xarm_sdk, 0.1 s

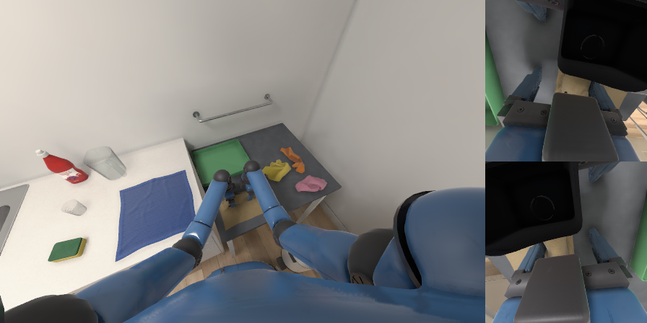R 527 -110 797, -2 10 -99, 98 21 0, 87. L 507 -14 797, 2 -10 -99, -98 -21 0, 91. Base. Head -10 52. Camera 104 -13 1635, 60 -11 -79, -17 -98 0
right.set_servo_cartesian([527.0, -110.5, 796.5, 180.0, -6.0, 102.2])
right.set_gripper_position(789)
left.set_servo_cartesian([507.3, -14.2, 796.7, 179.9, -6.1, -78.2])
left.set_gripper_position(822)
base.move(0.0, 0.0, 0.0)
head.move(-10.1, 52.1)

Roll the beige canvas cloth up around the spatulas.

right.set_servo_cartesian([527.0, -110.4, 796.7, 179.8, -6.0, 102.1])
right.set_gripper_position(770)
left.set_servo_cartesian([507.4, -14.2, 796.4, 180.0, -6.1, -78.1])
left.set_gripper_position(795)
base.move(0.1, 0.0, 0.0)
